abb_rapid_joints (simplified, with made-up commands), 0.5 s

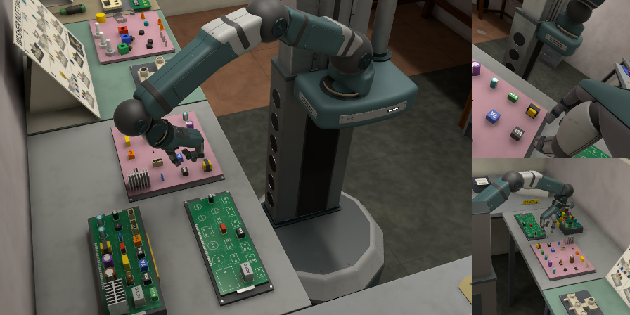R joints 74 52 63 104 -161, 176 -490 89, -21 0 -98, -2 100 0, 14, tips 15 26 124, 15 67 126, 6 43 74. Torso joints 541. Base. Camera 1069 -666 909, -70 24 -67, 33 94 0
MoveAbsJ [73.7,51.9,62.9,103.9,-160.7], v10, fine, tool0;
g_MoveTo 13.6;
Set_thumb [15.0,26.4,124.2];
Set_index [15.4,66.7,125.7];
Set_middle [6.3,43.2,74.3];
Set_torso [540.8];
Set_base [0.0,0.0,0.0];

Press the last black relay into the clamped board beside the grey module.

MoveAbsJ [73.6,51.9,62.9,103.9,-160.6], v40, fine, tool0;
g_MoveTo 13.4;
Set_thumb [14.9,26.5,124.2];
Set_index [15.3,66.5,125.6];
Set_middle [6.2,43.3,74.5];
Set_base [-19.8,0.0,-0.2];
